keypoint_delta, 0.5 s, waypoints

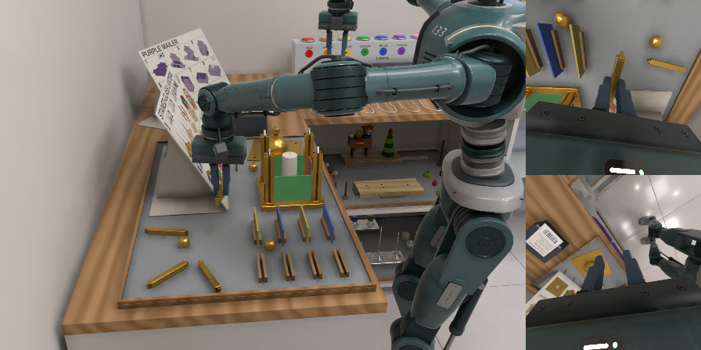R 221 380 1534, 0 100 0, 97 0 -26, 32. L -96 543 977, 0 100 0, -100 0 10, 11. Base. Camera 665, 0 46 89, 100 1 0

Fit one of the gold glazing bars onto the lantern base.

R500500500501500500501500500 L599413653510499496489500505 B500500500
